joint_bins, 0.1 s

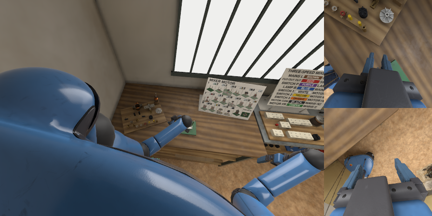R joints 31 15 99 0 -113 -31, 452 -441 202, 0 0 -100, 0 -100 0, 94. L joints -23 4 85 -31 -91 93, 469 171 83, 17 48 -86, 94 -34 0, 25. Torso joints 830. Base. Head 30 58. Camera 90 34 922, 46 27 -85, 50 -87 0

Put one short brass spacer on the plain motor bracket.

128 128 128 128 128 128 255 135 129 127 128 124 135 68 128 128 128 128 128 128
